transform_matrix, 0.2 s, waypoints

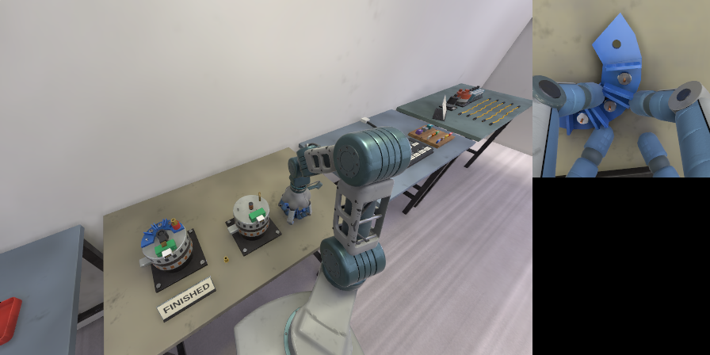R 459 -108 29, 1 0 -100, -79 62 -1, 52, tips 0 -34 159, 23 0 157, 0 37 157, -24 0 158. Base. Camera 20 140 692, 70 -21 -68, -28 -96 0
matrix: -0.616 -0.788 0.006 0.459 -0.788 0.616 -0.002 -0.108 -0.002 -0.006 -1.000 0.029; gripper: 0.052; thumb: 0.000 -0.034 0.159; index: 0.023 0.000 0.157; middle: 0.000 0.037 0.157; ring: -0.024 0.000 0.158
base: 0.000 0.000 0.000

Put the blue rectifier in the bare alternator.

matrix: -0.695 -0.719 -0.002 0.460 -0.719 0.695 0.001 -0.108 0.001 0.002 -1.000 0.069; gripper: 0.036; thumb: 0.000 -0.005 0.146; index: 0.020 0.000 0.156; middle: 0.000 0.037 0.158; ring: -0.019 0.000 0.156
